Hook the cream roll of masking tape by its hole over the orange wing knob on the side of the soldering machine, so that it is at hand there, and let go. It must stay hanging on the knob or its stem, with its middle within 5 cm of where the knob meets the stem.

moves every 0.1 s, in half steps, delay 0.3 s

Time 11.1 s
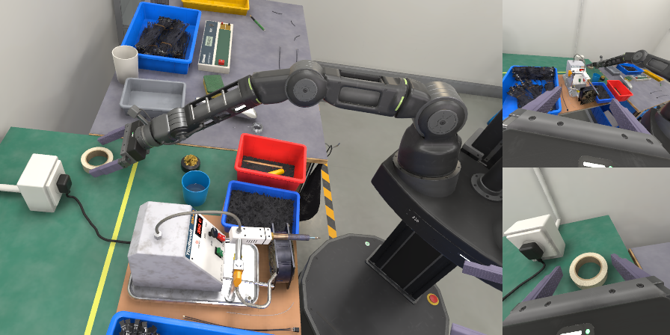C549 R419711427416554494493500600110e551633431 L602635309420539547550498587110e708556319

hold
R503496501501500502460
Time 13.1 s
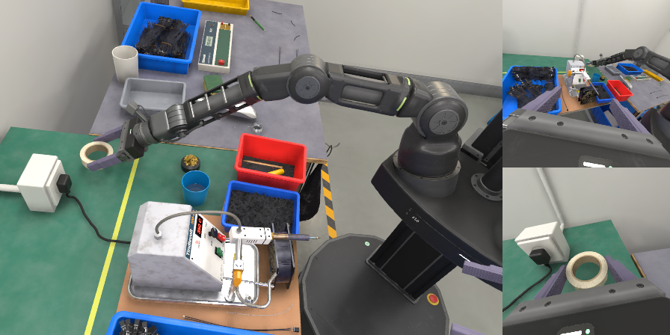C549 R421700423415553493491500600083e551616427 L602635309420539547550498587110e708556319

R554426433501488497500e535412491
R556426433501488497500e539418484
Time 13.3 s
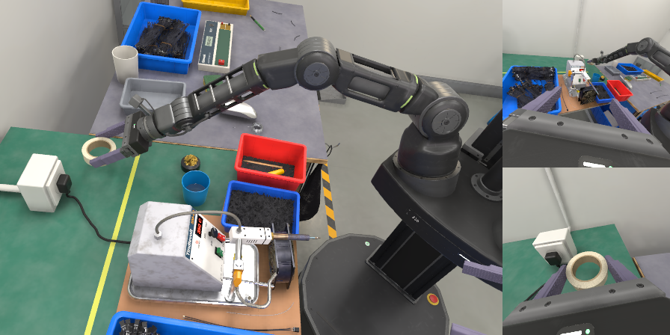C549 R426692419416553490488500599083e553604424 L602635309421539547550498587110e708556319

R556426433501486497500e541424485
R556424431501486497500e545430494
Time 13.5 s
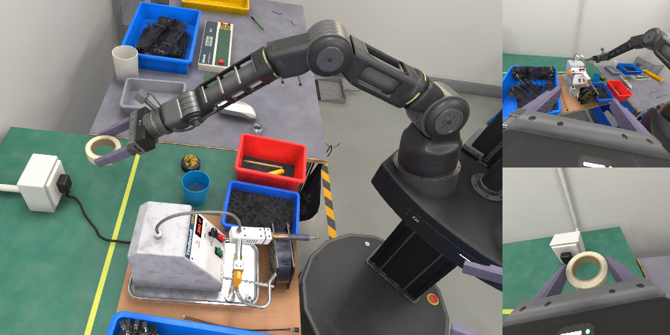C549 R431684412417554487484499599083e557594423 L602635309421539547550498587110e708556319

R556424433501486497500
R556426431501486497500
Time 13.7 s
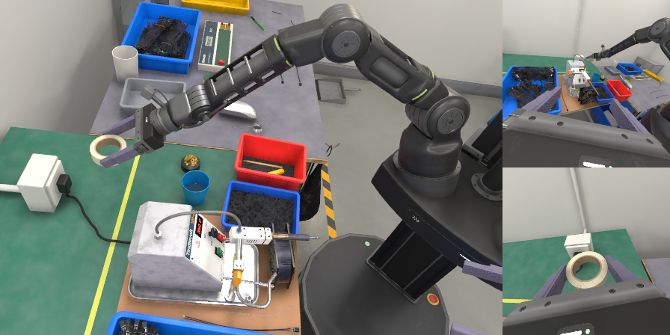C549 R437676405418554484480499598083e562585421 L602635309421539547550498587110e708556319

R556426431501486497500
R558424430501486497500
